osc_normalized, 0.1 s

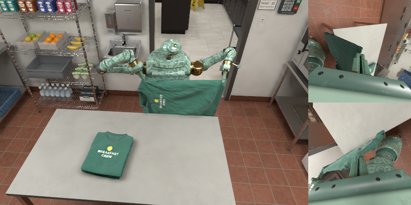R 294 -198 346, 23 50 -83, -35 -76 -55, 2. L 327 400 344, 60 -21 -78, 73 -27 63, 3. Base. Camera 1648 -96 1297, -75 -1 -66, -1 100 0

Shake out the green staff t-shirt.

[-0.001, 0.000, -0.048, 0.000, 0.000, 0.000, 1.00, -0.002, -0.002, -0.048, 0.000, 0.000, 0.000, 0.91, 0.000, 0.000, 0.000]
